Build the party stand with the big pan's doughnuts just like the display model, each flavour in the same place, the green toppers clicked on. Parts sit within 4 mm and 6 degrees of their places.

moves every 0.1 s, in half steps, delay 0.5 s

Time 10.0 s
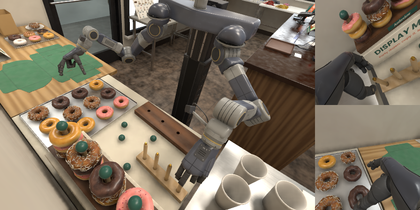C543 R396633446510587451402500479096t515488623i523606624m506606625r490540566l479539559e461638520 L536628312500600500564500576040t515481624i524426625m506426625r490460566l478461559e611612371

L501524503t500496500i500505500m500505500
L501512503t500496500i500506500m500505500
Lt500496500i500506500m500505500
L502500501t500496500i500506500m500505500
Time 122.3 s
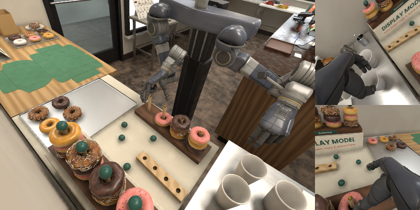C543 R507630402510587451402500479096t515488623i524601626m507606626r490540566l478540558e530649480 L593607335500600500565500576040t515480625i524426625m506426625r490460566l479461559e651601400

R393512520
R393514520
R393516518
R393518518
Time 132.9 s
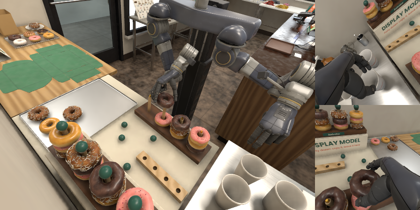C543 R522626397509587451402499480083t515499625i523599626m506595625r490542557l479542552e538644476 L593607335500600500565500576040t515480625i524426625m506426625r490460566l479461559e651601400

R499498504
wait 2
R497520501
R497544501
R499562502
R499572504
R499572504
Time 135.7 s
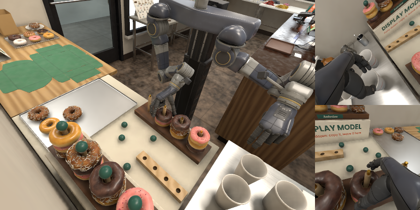C543 R522648397510587451402500480096t515491624i523604625m506605625r490542559l478540555e527652488 L593607335500600500565500576040t515480625i524426625m506426625r490460566l479461559e651601400

R393482525r500501502l501499502
R391498518
R391508513l500499501
R390516509
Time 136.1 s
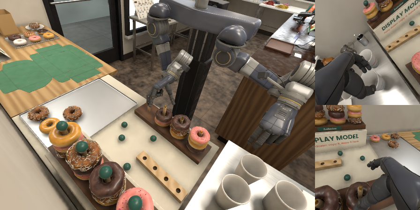C543 R515632399510587451402500480096t515488623i523606624m506606625r490539563l478540558e532649482 L593607334500600500565500576040t515480625i524426625m506426625r490460566l479461559e651601400

R391520507
R392524503
R392526501
R393528499
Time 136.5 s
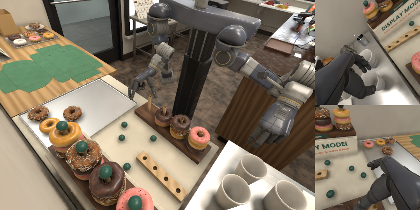C543 R495629403510587451402500480096t516488623i523606624m506606625r490540566l479540559e529649478 L593607335500600500565500576040t515480625i524426625m506426625r490460566l479461559e651601400

R394530497498500499500e476490469
R394530495
R394530495
R394530495
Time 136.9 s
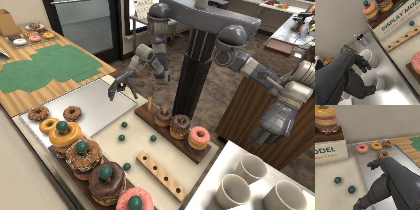C543 R469634404510587451402500480096t516488623i523606624m506606625r490540566l478539560e522649476 L593607335500600500565500576040t515480625i524426625m506426625r490460566l479461559e651601401

R394530497
R393530499
R395528500
R401526502499500502500
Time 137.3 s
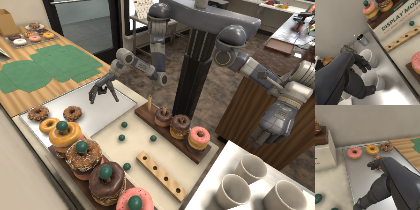C543 R445641403511587451402500479096t516488623i523606624m506606625r490540566l478539560e516648469 L593607335500600500565500576040t515480625i524426625m506426625r490460566l479461559e651601401

R411522503
R436514505
R459508504
R481504500
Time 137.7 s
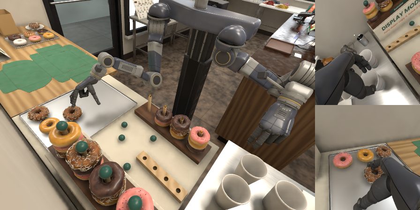C543 R422647402511587451402500479096t516488623i523606624m506606625r490540566l478539560e505643461 L593607335500600500565500576040t515480625i524426625m506426625r490460566l479461559e651601401

hold
hold
hold
hold
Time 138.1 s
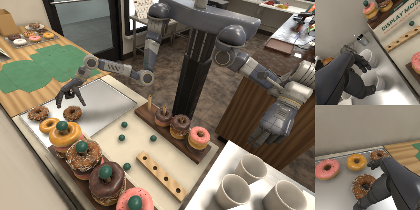C543 R405652403510587451402500479096t516488623i523606624m506606625r490540566l478539560e494638456 L593607335500600500565500576040t515480625i524426625m506426625r490460566l479461559e651601401

hold
hold
hold
R501500503
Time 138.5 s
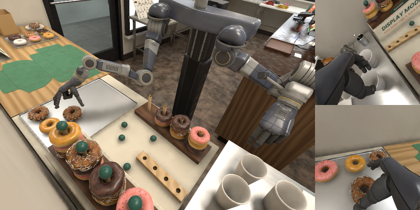C543 R403652403510587451402500479096t516488623i523606624m506606625r490540566l478539560e492638456 L593607335500600500565500576040t515480625i524426625m506426625r490460566l479461559e651602401

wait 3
R501520503
R501542503501500498500
R501550503e510510509
R499544504e508508507
R499532504
R499518502
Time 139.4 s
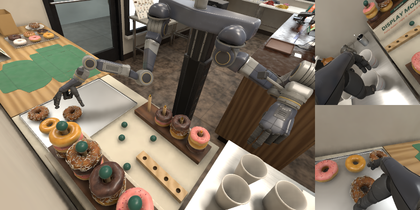C543 R403652403510587451402499479096t516488623i523606624m506606625r490540566l478539560e492638456 L593607335500600500565500576040t515480625i524426625m506426625r490460566l479461559e651601401

R499508502
hold
hold
hold
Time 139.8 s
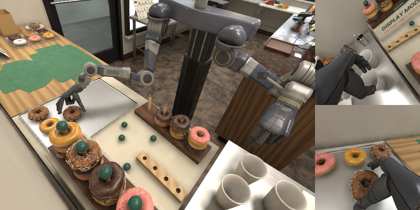C543 R403663403511587452402501479096t516488623i523606624m506606625r490540566l478539560e494640458 L593607335500600500565500576040t515480625i524426625m506426625r490460566l479461559e651602401

R501500504t499507501i500495501m500495500
hold
Rt500507501i500494500m500495500
R499500502i500495500m500495500
Rt500498500i501500500m500495500
Rm500495500
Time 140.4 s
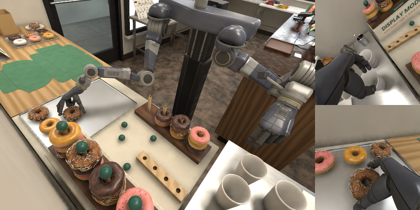C543 R403664403511587451402500479096t516488623i523606624m506606625r490540566l478539560e495641459 L593607335500600500565500576040t515480625i524426625m506426625r490460566l479461559e651602401

Rt500503502i500496501m500499501
Rt500508503i499493501m500499501r500500497l501500497
Rm500499500
Ri500496500r500500497
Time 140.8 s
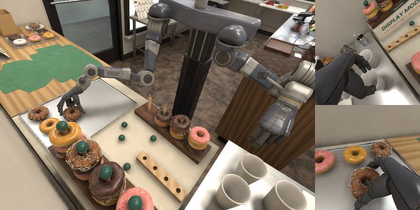C543 R404665403511587451402500479091t515494624i523600625m506600625r490540566l478539560e495641459 L593607335500600500565500576040t515480625i524426625m506426625r490460566l479461559e651602401

Rt500504501m500498500r500500497l500500498
R499494502t500504501m500498500l500500498
R501476503i500496501r500500497l500501498
R508454502t500505501m500498500l501501498
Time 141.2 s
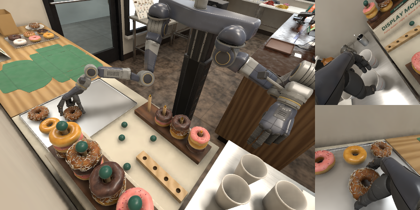C543 R403665403511587451402500479088t515494625i524597626m506598626r490540565l479539559e495641459 L593607335500600500565500576040t515480625i524426625m506426625r490460566l479461559e651602401

R529438501
R555432499r499501499l500501498
R578440498
R591454498
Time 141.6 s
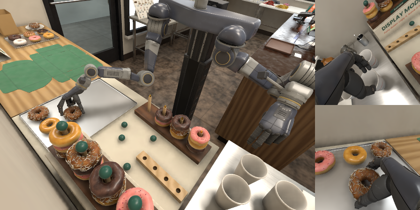C543 R403664403511587452402501479086t515495625i524596625m506597626r491540561l479539555e495641459 L593607335500600500565500576040t515480625i524426625m506426625r490460566l479461559e651602401

R597464498m500498500r500501499
R599468498
R602470497t501503500i500496500r500501499e551514525
R602470497r500501499e549510524
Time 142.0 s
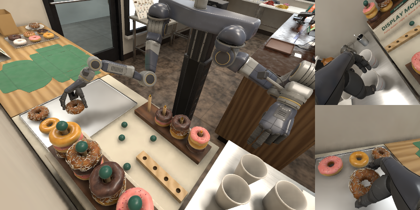C543 R412651402510587451402500480085t514497625i524596626m506596626r490540559l479541553e497640458 L593607335500600500565500576040t515480625i524426625m506426625r490460566l479461559e651602401

R602472497e542510526
R602472497t501505501i500496501m500497500e536510524
R602472497e535508522
R602472497i499496500e534504519
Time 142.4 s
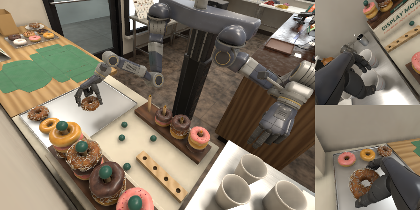C543 R433643401510587451402500480084t514497625i524595626m506596626r490541558l479541552e508644462 L593607335500600500565500576040t515480625i524426625m506426625r490460566l479461559e651601401

R602472497e532502517
R602474497e532498512
R602474497e531496508
R602474497e532494504
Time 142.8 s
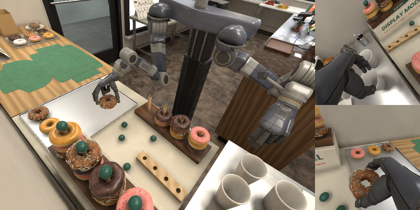C543 R455637400510587451402500480082t515497625i524594626m506594626r490542557l479541552e518647468 L593607335500600500565500576040t515480625i524426625m506426625r490460566l479461559e651601401

R602476497500500500500e533492502
R602478497e535490503
R602480497
R602484497
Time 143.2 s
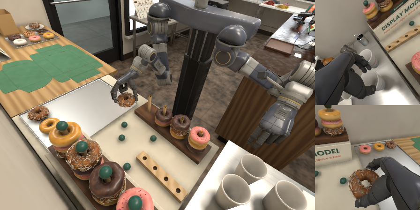C543 R477631399510586451402500480081t515498625i523593625m506594626r490542557l479541552e524647472 L593607335500600500565500576040t515480625i524426625m506426625r490460566l479461559e651601401

R595492497
R584498500
R561504501
R537504501t499504500i501496501
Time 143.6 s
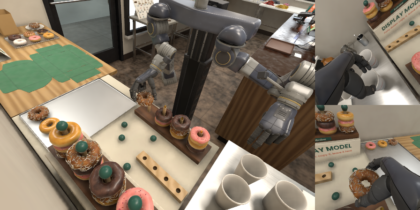C543 R500626398510586451402500480080t515498625i523593625m506593626r490542557l479541552e531646474 L593607335500600500565500576040t515480625i524426625m506426625r490460566l479461559e651601400

R516502501
R506500502
Rt501504500m500498500
Ri499497500
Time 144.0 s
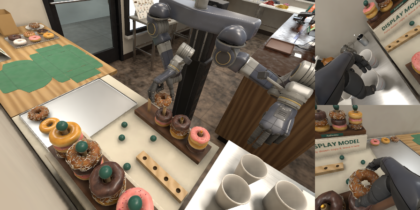C543 R519625397510587451402500480080t515498625i523593625m506593626r490542557l479541552e538644475 L593607335500600500565500576040t515480625i524426625m506426625r490460566l479461559e651601400

R499502504t501505501
R496520505
R494542504t501506501i500496500m500498500
R495560503
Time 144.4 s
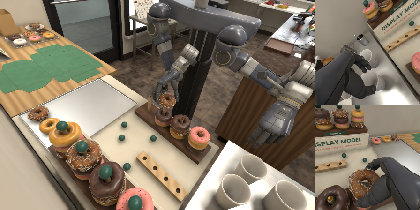C543 R523626397510587451402500480079t514499625i524592626m506593626r490542557l479541552e539644476 L593607335500600500565500576040t515480625i524426625m506426625r490460566l479461559e651601400

R497564503
R499552504
R499534504
R501516503
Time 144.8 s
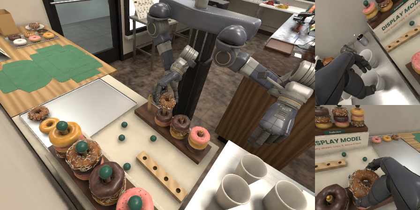C543 R522629397511587451402500480078t515499625i524592626m506592626r490542557l479541552e538645477 L593607334500600500565500576040t515480625i524426625m506426625r490460566l479461559e651601400

R501504503
hold
hold
hold
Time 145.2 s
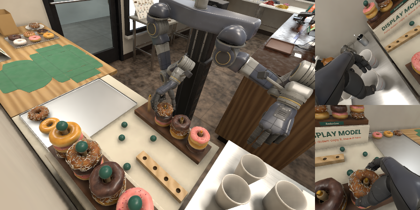C543 R522641397511587451402500480077t515500625i524592625m506592626r490542557l479541552e531650484 L593607335500600500565500576040t515480625i524426625m506426625r490460566l479461559e651601400

hold
R499498504
hold
R497498503
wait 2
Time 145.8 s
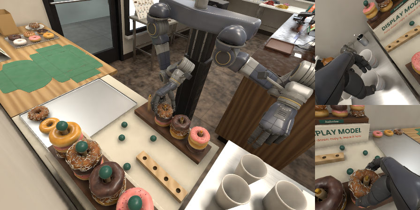C543 R522643397511587451402500479077t515500625i524592625m506592626r490542557l479541552e530650485 L593607335500600500565500576040t515480625i524426625m506426625r490460566l479461559e651601400

hold
R501500503t500502500i500498500m500499500
Rt500499500i500501500m500501500
R501500503t500498500i500502500m500502500
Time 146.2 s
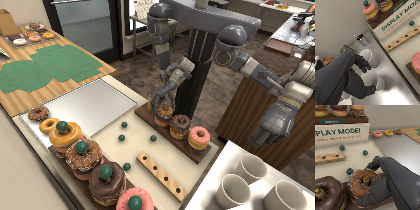C543 R522643397511587451402500479077t515500625i524592625m506592626r490542557l479541552e530650485 L593607335500600500565500576040t515480625i524426625m506426625r490460566l479461559e651601400

R501500503t500497500i500503500m500503500
Rt500497500i500504500m500504500
R501496503t500493499i500509500m500510500r500500502l500500502
R499478502t500493499m500511500l500499502
R497456503t500494499i500507499r500498506l501497503
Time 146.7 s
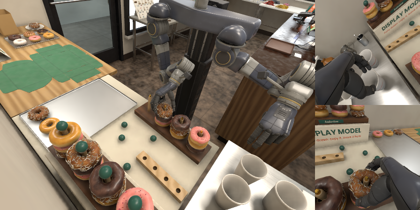C543 R522643397511587451402500480078t515500625i524592625m506592626r490542557l479541552e530651485 L593607335500600500565500576040t515480625i524426625m506426625r490460566l479461559e651601400

R491440503l501498503e533480469
R475438505t500498499r500500504l500499503
R442450504r500500502l500500502
R410468505r500500502l500500502
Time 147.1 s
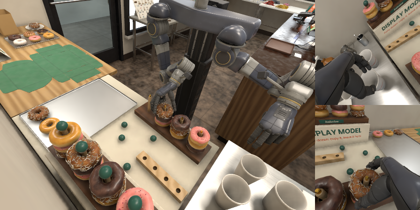C543 R522642397511587451402500479093t515493624i524601626m506601626r490542558l478541553e530650485 L593607335500600500565500576040t515480625i524426625m506426625r490460566l479461559e651601400

R393486506t500499500
R389500506l500500501
R389508506r500500501l500501501
R389510504
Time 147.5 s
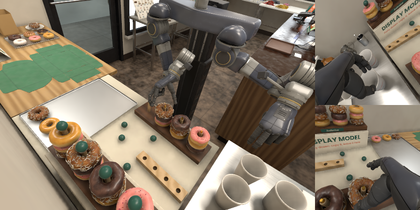C543 R520631397511587451402500479096t515489623i524604625m506606626r490540563l479539557e535647479 L593607335500600500565500576040t515480625i524426625m506426625r490460566l479461559e651601400

R391514505
R391518505
R391518505e474494477
R390518502
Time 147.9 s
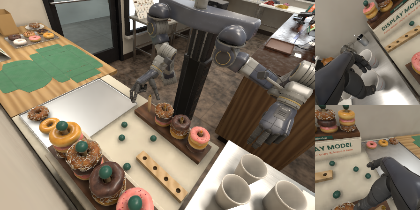C543 R495628398511587451402501479096t515487623i524604625m506606626r490540565l478539559e531646474 L593607335500600500565500576040t515480625i524426625m506426625r490460566l479461559e651601400

R392520503
R392520503
R392520503
R392520503
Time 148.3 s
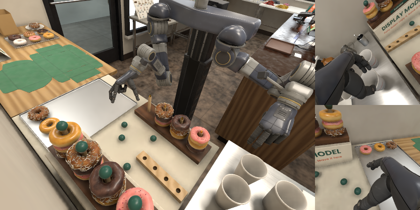C543 R471631398511587451402501479096t515488623i524604625m506606626r490540566l478539559e524647470 L593607335500600500565500576040t515480625i524426625m506426625r490460566l479461559e651601400

R392520501
R392520501
R392520501
R391520501
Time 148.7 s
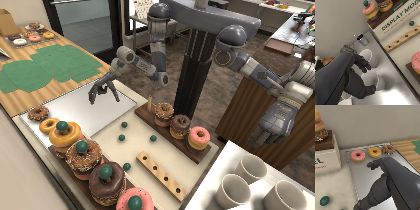C543 R447636398511587451402501479096t515488623i524604625m506606626r490540566l478539559e516644463 L593607335500600500565500576040t515480625i524426625m506426625r490460566l479461559e651601401

R391520501
R392518501e431460478
R392518501
R393518499499500502500
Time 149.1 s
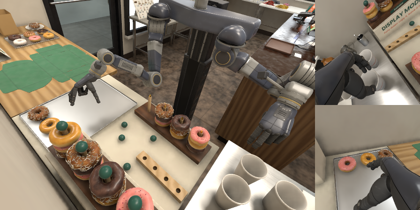C543 R423640398511587451402501479096t515488623i524604625m506606626r490540566l478539559e505640456 L593607335500600500565500576040t515480625i524426625m506426625r490460566l479461559e651601401

R392520501
R394518502
R401516502
R411514501
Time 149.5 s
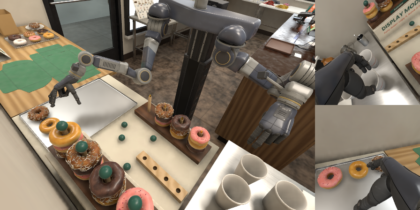C543 R399645398511587451402501479096t515488623i524604625m506606626r490540566l478539559e490632451 L593607335500600500565500576040t515480625i524426625m506426625r490460566l479461559e651601401

R435510500499500502500
R458506501
R481502500
hold
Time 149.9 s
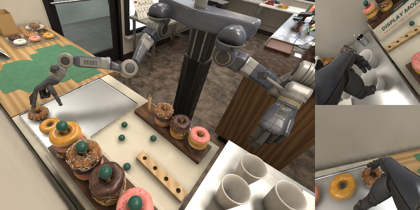C543 R378649399511587451402501479096t515488623i524604625m506606626r490540566l478539559e471622451 L593607335500600500565500576040t515480625i524426625m506426625r490460566l479461559e651601401

hold
hold
hold
hold
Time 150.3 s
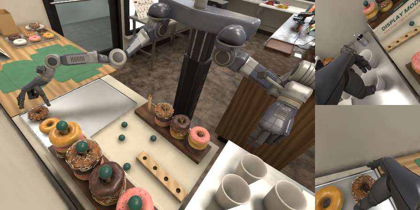C543 R362652399511587451402500479096t515488623i524604625m506606626r490540566l478539559e456612457 L593607335500600500565500576040t515480625i524426625m506426625r490460566l479461559e651602401

hold
R502500501
hold
hold
R501498503
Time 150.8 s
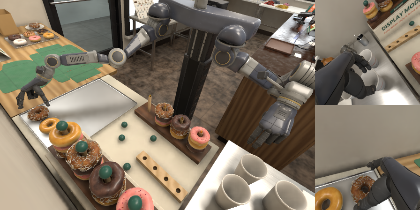C543 R362652399510587451402500479096t515488623i524604625m506606626r490540566l478539559e456611457 L593607335500600500565500576040t515480625i524426625m506426625r490460566l479461559e651601401

hold
hold
hold
hold
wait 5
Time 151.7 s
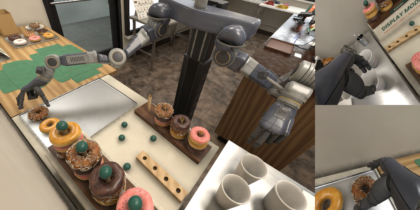C543 R363652398510587451402500479096t515488623i524604625m506606626r490540566l478539559e456611457 L593607335500600500565500576040t515480625i524426625m506426625r490460566l479461559e651601401

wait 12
R501522504
R503544505
R503550505
R501544504
R501532504
R501518503
R501506503
hold
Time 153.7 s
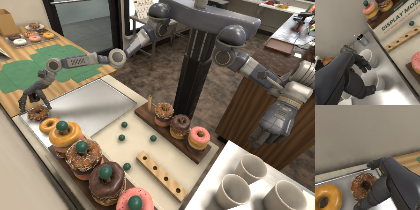C543 R363658398510587451402500479096t515488623i524604625m506606626r490540566l478539559e456612458 L593607335500600500565500576040t515480625i524426625m506426625r490460566l479461559e651601401

hold
hold
hold
hold
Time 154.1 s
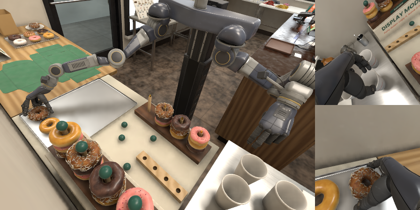C543 R363665399511587451402500479096t515488623i524604625m506606626r490540566l478539559e455613460 L593607335500600500565500576040t515480625i524426625m506426625r490460566l479461559e651601401

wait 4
R501500504t500510502i500495501m500495500
Ri500495501
R501500503t500508501i500497500
Rt501500500i500506498m500496500
Rm500496499
Rm500496499
Rm500495500
Rt499500500m500494500
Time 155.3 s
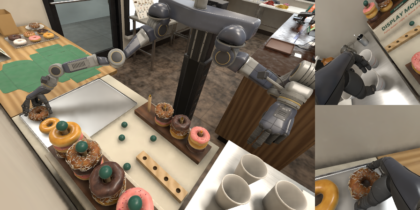C543 R362664399510587451402500479091t515494624i524598627m506602626r490540566l478539559e454613460 L593607335500600500565500576040t515480625i524426625m506426625r490460566l479461559e651601401

Rt499502500i500503499m500499500
Rt500508502i500501500m500498501r500500499l501500499
Rt500511502i499500500r500500497l501500497
R501494503t500508501m500496500
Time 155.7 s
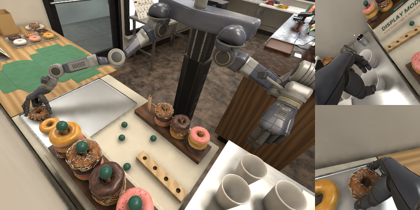C543 R363665399510587451402500479090t516494624i524600626m506597625r490540566l478539559e454613460 L593607335500600500565500576040t515480625i524426625m506426625r490460566l479461559e651601401

R503474503t500505501m500494500r500500497l500500497
R509450505i501500500r500500497
R532440506r500500497l500500498
R556438508r500500497l500501498e561532461
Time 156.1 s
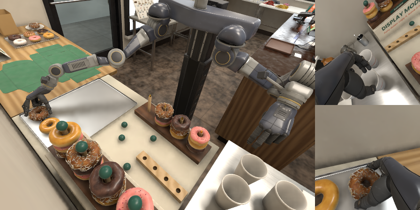C543 R363665399510587451402500479088t515496625i524600626m506596625r490540565l479539559e454613460 L593607335500600500565500576040t515480625i524426625m506426625r490460566l479461559e651601401

R580446511
R596456514501500498500
R605466515t500504500r499501499l500501498
R606472515
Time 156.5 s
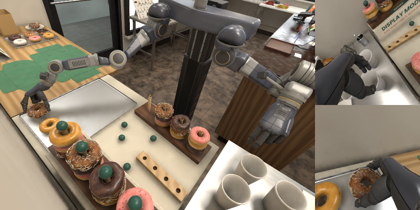C543 R364658399510587451402500479085t515498625i523600626m506596626r490540561l479540555e457614458 L593607335500600500565500576040t515480625i524426625m506426625r490460566l479461559e651601401

R608476516r500501499
R608476516i500499500r500501499
R608478516t500504500m500495499
R608478516501500498500r500501499
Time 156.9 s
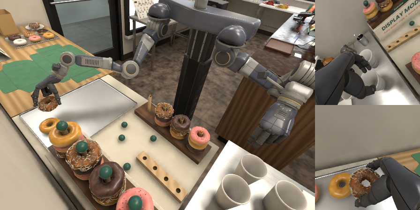C543 R382647401510587451402499480085t516498625i524600626m506595626r490540559l479541553e473623451 L593607334500600500565500576040t515480625i524426625m506426625r490460566l479461559e651602401

R608478516t500505501i500499501m500495500
R608478516t500506500i500498500m500495500e563524527
R608478516e560522530
R608476516t499505500e554522534
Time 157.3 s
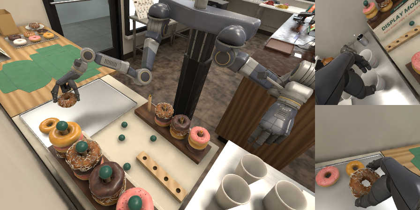C543 R406641404510587451402499480083t516499625i524599626m506594626r490542558l478541552e490634452 L593607335500600500565500576040t515480625i524426625m506426625r490460566l479461559e651602401

R608476516
R609476514t500507501i500503499m500495500
R607478513
R606478515
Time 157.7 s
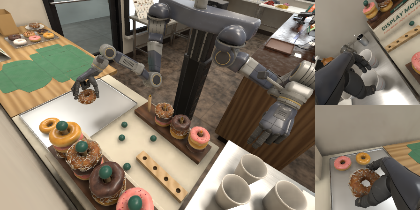C543 R429636407510586451402499480080t516500625i524596627m506593625r490542557l478541552e505641458 L593607335500600500565500576040t515480625i524426625m506426625r490460566l479461559e651601401

R608478516
R609478514
R609482514
R610484512
